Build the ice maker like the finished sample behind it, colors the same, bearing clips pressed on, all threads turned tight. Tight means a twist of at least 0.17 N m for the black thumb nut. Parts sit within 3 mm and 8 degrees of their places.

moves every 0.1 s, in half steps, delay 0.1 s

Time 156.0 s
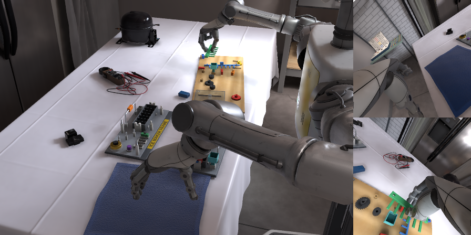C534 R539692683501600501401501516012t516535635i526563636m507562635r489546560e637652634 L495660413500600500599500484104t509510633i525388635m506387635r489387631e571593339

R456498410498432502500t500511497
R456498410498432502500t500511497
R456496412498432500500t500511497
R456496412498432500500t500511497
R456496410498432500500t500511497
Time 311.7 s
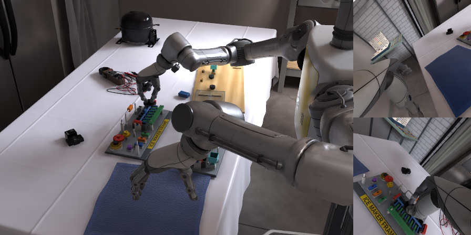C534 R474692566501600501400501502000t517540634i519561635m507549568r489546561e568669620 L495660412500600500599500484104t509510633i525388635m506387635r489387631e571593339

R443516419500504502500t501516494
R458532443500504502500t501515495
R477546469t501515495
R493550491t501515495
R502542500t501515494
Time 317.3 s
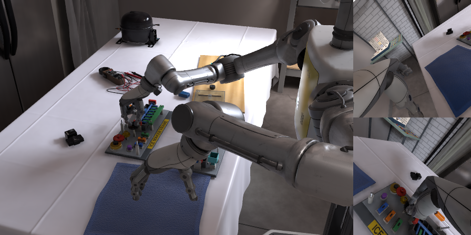C534 R462705550501600495400501504000t517539634i517562635m507548568r489546561e555679603 L495660412500600500599500484104t509510633i525388635m506387635r489387631e572593339

R502510500t499507498
R502512502t499507498
R502512502t499507498
R502498502t499509497i501492498
Rt499510497
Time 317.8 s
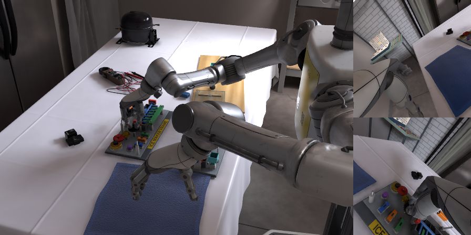C534 R462708549501600495400501504000t517539634i517561635m507548568r489546561e556680603 L495660412500600500599500484104t509510633i525388635m506387635r489387631e572593339

Rt499510497i501491497
Rt499510497m500500499
Rt499510497
Rt499510497
R502498502t499508498i501494498
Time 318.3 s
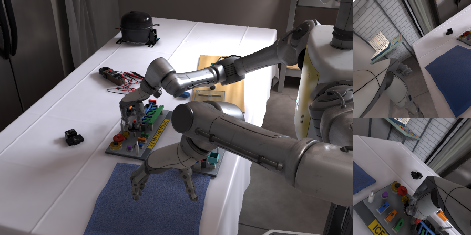C534 R462707549501600495400501504000t517539634i517561635m507548568r489546561e555680603 L495660412500600500599500484104t509510633i525388635m506387635r489387631e572593339

R502496502504500500500t499508498
R502494500506500501500t499508498m500500501
R502494500506500501500t499508497
R502494500506500503500t499508497
R502496500t499508498
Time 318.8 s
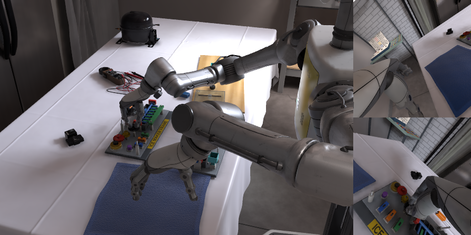C534 R462707550501600499400501504000t517539634i517561635m507548568r489546561e554679602 L495660412500600500599500484104t509510633i525388635m506387635r489387631e572593339

Rt498507498
Rt498507498
Rt498507498
Rt498508498
R502502502t498508498
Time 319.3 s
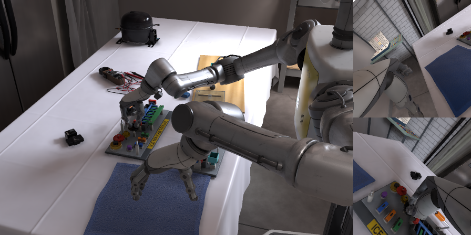C534 R462706549500600500400500504000t517539634i517561635m507548568r489546561e554679602 L495660412500600500599500484104t509510633i525388635m506387635r489387631e572593339

R502504502t498508498
R502506500t498507497
R502508500t498508497i501493498
Rt499510497i502491497
Rt499512496i502490496
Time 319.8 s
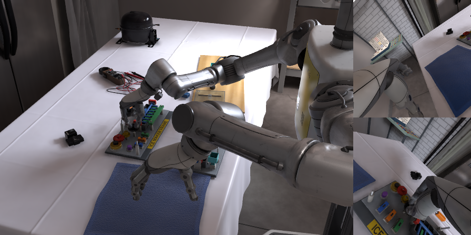C534 R462707549500600500400500504000t517539634i517561635m507548568r489546561e554680602 L495660412500600500599500484104t509510633i525388635m506387635r489387631e572593339

Rt499513496i502488496m500500499
R502504502t499515495i502487495
R502502502t499517494i502486494
Rt499517494
R500498504t501513495i501491496
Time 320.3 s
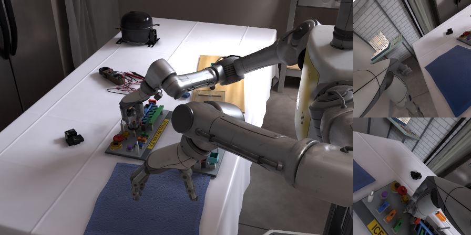C534 R461707549500600500400500504000t518544633i519555633m507548568r489546561e554680602 L495660412500600500599500484104t509510633i525388635m506387635r489387631e571593339

R504498502t501510496i501493497
R504502500t499496502i498507503m499499513r500497511
R504504500t500499502i499503503
R504506502
R504510502t500502501i500498501m500500503
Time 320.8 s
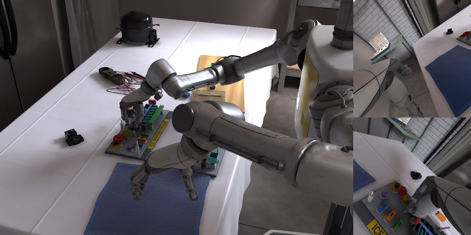C534 R462707549500600500400500504000t517544634i518559635m506547579r489543570e555680602 L495660412500600500599500484104t509510633i525388635m506387635r489387631e572593339

R502510502t500502499i500497499
R502510504t501509497i502490496m500500498r500500498
R504506504t502516494i503483493m500500496r500500497
R506506503t502518493i503483493r500500497
R504504500t502517494m500500497r500500497
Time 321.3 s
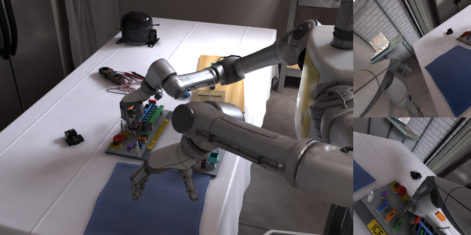C534 R462707549500600500400500504000t518545634i518556635m506547578r489543569e555680602 L495660412500600500599500484104t509510633i525388635m506387635r489387631e571593339

R502502498t502517494m500500497r500500497
Rt502517494m500500497r500500497
R502500498t502517493m500500497r500500497
R500498500t502517493m500500497r500501497
R498500500t502516493m500500497r500501497
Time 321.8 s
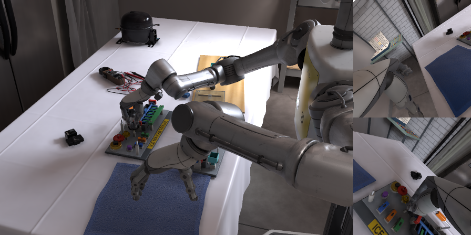C534 R462707549500600500400500504000t518546634i518556635m506547573r489543565e554680602 L495660412500600500599500484104t509510633i525388635m506387635r489387631e572593339

R500502500t501516493m501500497r500501497
R502504500t501516494m501500497
Rt501516494m500501497r500501498
R502506502t501516494
Rt502516494r500502499
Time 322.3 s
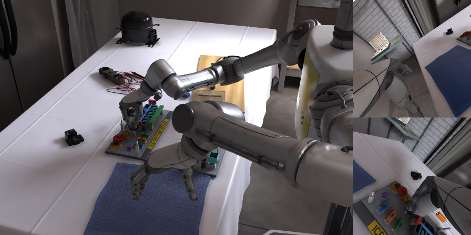C534 R461707549500600500400500504000t518546634i518556635m507548568r489545561e554680601 L495660412500600500599500484104t509510633i525388635m506387635r489387631e572593339

R502508502t502517494
Rt502516494
R504508502t502517493
R502506502t502517493
R499504506t502516493
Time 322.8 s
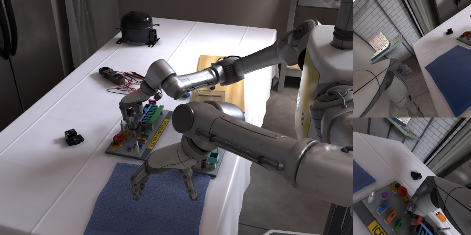C534 R461707549500600500400500504000t518546634i518556635m507548568r489547560e554680601 L495660412500600500599500484104t509510633i525388635m506387635r489387631e571593339

R501504506t502516494
R503502506t502516494
R503500506t502516494
Rt502516494
R504498504t502516493
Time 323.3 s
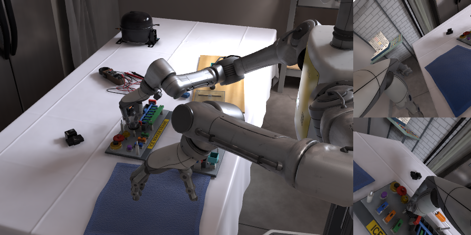C534 R461707550500600500400500504000t518546634i518556635m507548568r489547560e554680602 L495660412500600500599500484104t509510633i525388635m506387635r489387631e572593339

R506500503t502516493
R504502502t501514495i502486495
R502504502t501511496i502488495
Rt501513496i502486495
R502506502t502515495i503485494
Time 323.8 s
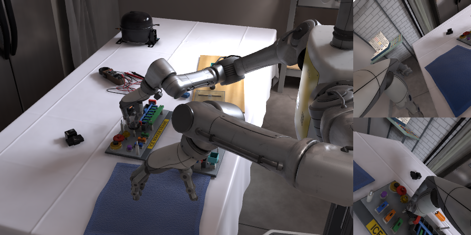C534 R461707550500600500400500504000t518545634i518556635m507548568r489547560e555680602 L495660412500600500599500484104t509510633i525388635m506387635r489387631e572593339

Rt502517494i503483493
R506502503t502517493
Rt502517493
Rt501516494
R506500501t501517494
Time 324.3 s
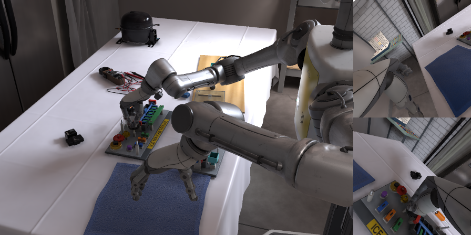C534 R462707550500600500400500504000t518546634i518556636m507548568r489547560e555680602 L495660412500600500599500484104t509510633i525388635m506387635r489387631e572593339

Rt501517494
R504500500t502517493
R504498498t502517493i503482493
R502500498t502517493
R500502498t502517493
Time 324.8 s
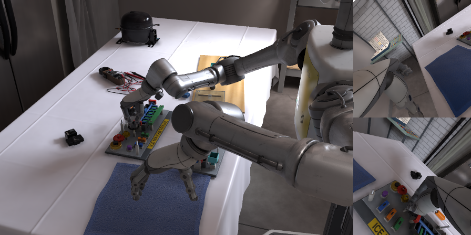C534 R462707549500600500400500504000t518546634i519557636m507548568r489547560e555680602 L495660412500600500599500484104t509510633i525388635m506387635r489387631e572593339

R502504500t502517493
R502506502t502517494
Rt502517493
Rt501516494i500483493
R502502502t502515494i500484493
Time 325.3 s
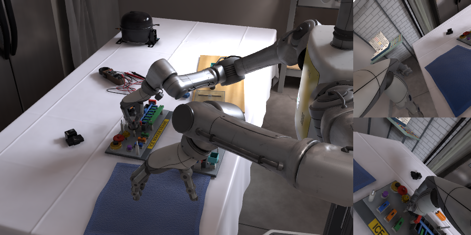C534 R462707549500600500400500504000t518546634i521556636m507548568r489547560e555680602 L495660412500600500599500484104t509510633i525388635m506387635r489387631e572593339

R502502500t502516494
Rt502516494m500500501r500500501
R500500500t502518493i503482493
Rt502518493
R500500498t502518493m500500499r500500499
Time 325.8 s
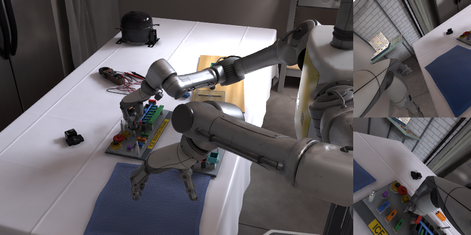C534 R462707549500600500400500504000t518546634i521556636m507548569r489547561e555680602 L495660412500600500599500484104t509510633i525388635m506387635r489387631e572593339

R500496498t501513496i497487495
R500496502t501510497i496492497m500500501r500499501
R502500504t501509497m500500503r500499502
R502498500t501507498i500495498m500499505r500498504
Rt501507498i500494498m500499505r500499505
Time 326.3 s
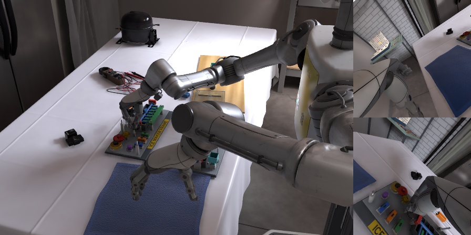C534 R462707549500600500400500504000t517544635i519555636m507548570r489546562e554680601 L495660412500600500599500484104t509510633i525388635m506387635r489387631e572593339

R502498500t501505499i500496499m500499504r500499504
Rt501503499i499500500m500500505r500499504
Rt501505498i500498499m500500504r500499504
R502496502t501508497i501494498m500500503
R502484502t500502499i500498499m500500502
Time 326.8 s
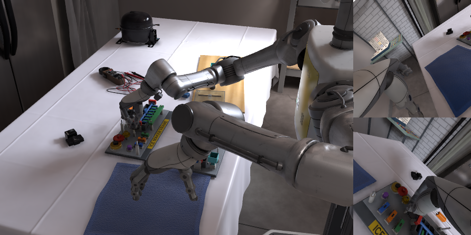C534 R462707548500600500400500504000t517544635i518557636m507547577r489544569e554680601 L495660412500600500599500484104t509510633i525388635m506387635r489387631e572593339

R502474502t499493500i499507500m500500502r500500502
R502468500t498488500i498513500m500500502
R504468500t498489500
R504468500i499508500
R502468502
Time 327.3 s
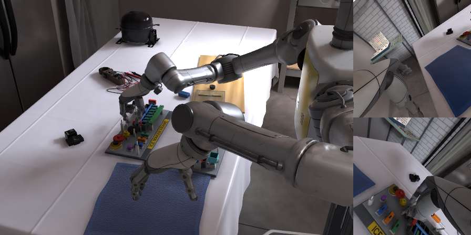C534 R462700549500600500400500504008t516534635i516568636m507547580r489544571e552678602 L495660412500600500599500484104t509510633i525388635m506387635r489387631e572593339

R502474502
R502480502
hold
hold
hold
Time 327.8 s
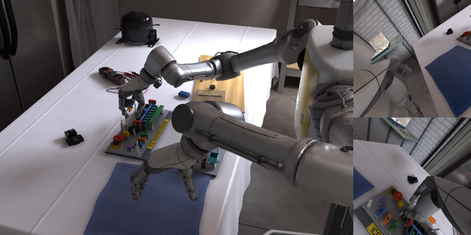C534 R462696549500600500400500504010t515532635i516569636m507547580r489544571e551675602 L495660412500600500599500484104t509510633i525388635m506387635r489387631e572593339

R502498500
hold
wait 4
R491498509
R478498516
R472498519
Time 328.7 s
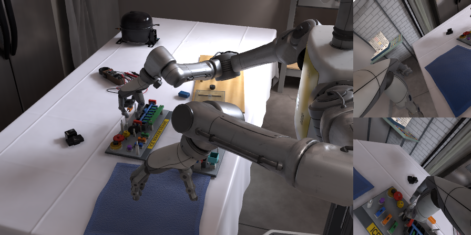C534 R461696549500600500400500504010t515532635i516569636m507547580r489544571e550675602 L495660412500600500599500484104t509510633i525388635m506387635r489387631e572593339

R472498519
R473500521
R474498519
R478498516
R485498512
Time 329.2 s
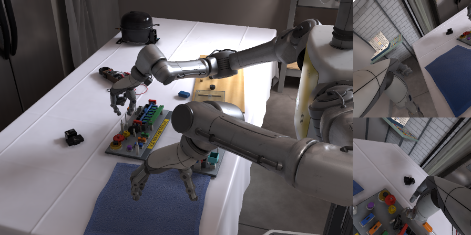C534 R453696554500600500400500504010t515532635i516569636m507547580r489544571e548673602 L495660412500600500599500484104t509510633i525388635m506387635r489387631e572593339

R493498507
R500498504
hold
hold
hold
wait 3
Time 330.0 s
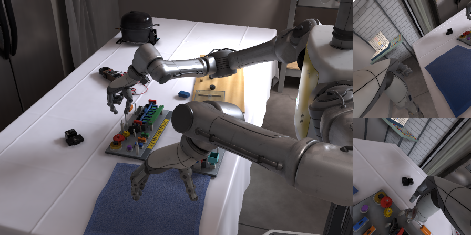C534 R451696555500600500400500504010t515532635i516569636m507547580r489544571e547672601 L495660412500600500599500484104t509510633i525388635m506387635r489387631e572593339

hold
R508498501500478500500t500503499i500498499
R512498499500454500500t501508498i501493498m500500499r500500499
R516496500500444500500t500502500i500498500m500500501r500500501
R516496498498444502500t500503500i500498500m500499500r500499500
R516498498498442502500t500507498i501494498m500500498r500500498
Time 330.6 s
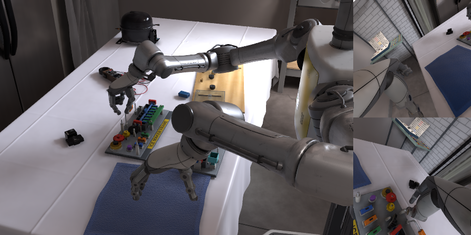C534 R453696555500600501403500475003t516537634i517565635m507547580r489544571e549669606 L495660412500600500599500484104t509510633i525388635m506387635r489387631e572593339

R516500498498442500500t500499500i500501500m499500500r499500500
R516500500500444500500m500500501r500500501
R514504498500444500500
R512506499498442500500
R510508499498442500500
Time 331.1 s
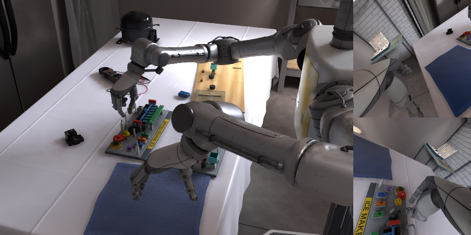C534 R456697554500600501428500431004t516536634i517566635m507547581r489543572e551663611 L495660412500600500599500484104t509510633i525388635m506387635r489387631e572593339

R508510499498444500500
R506512499500444500500
R506512501500444500500
R504512500500444500500
R504512500500444498500
